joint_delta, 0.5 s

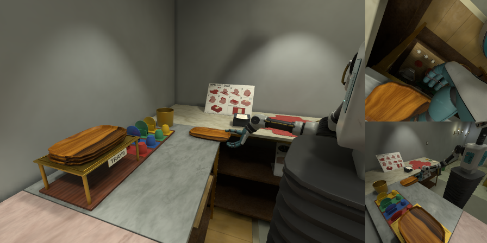R joints 3 37 87 52 -52 156, 522 -421 -1, 93 28 -23, -22 -6 -97, 70, tips 15 -4 124, 21 83 126, 4 80 125, -12 79 121, -27 80 109. Torso joints 378. Base. Camera 131 531 445, 59 -74 -32, -78 -63 2

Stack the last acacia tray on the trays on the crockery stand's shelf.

R483498476596627412491t501501500i500490500m500490500r500490500l500492500 B500500500
